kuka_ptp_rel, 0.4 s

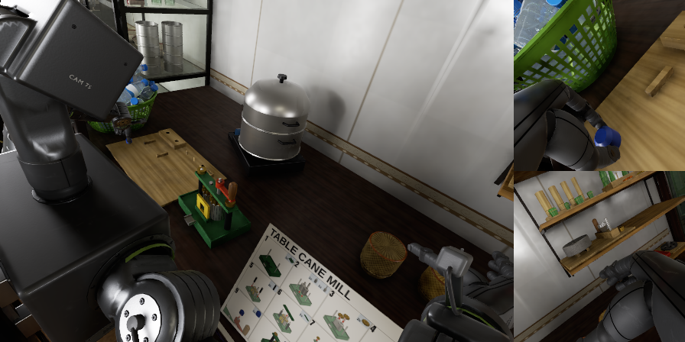R joints 136 123 -81 136 81 -67 92, 340 -440 496, 81 47 -33, 53 -84 10, 81, tips 13 -10 103, 18 89 104, 3 90 105, -11 90 102, -24 88 86. L joints 71 81 -97 71 53 -49 84, 455 672 78, 6 1 -100, -36 -93 -3, 10, tips 13 -22 104, 14 -51 105, 6 -38 53, -9 -36 47, -18 -35 43. Torso joints 682. Base. Camera -15 -360 752, 66 46 -59, 65 -75 14

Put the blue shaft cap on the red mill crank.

L: PTP_REL {A1 -0.64, A2 6.98, A3 2.40, A4 19.85, A5 -12.52, A6 4.20, A7 6.68}
L: GRIP(0.0)
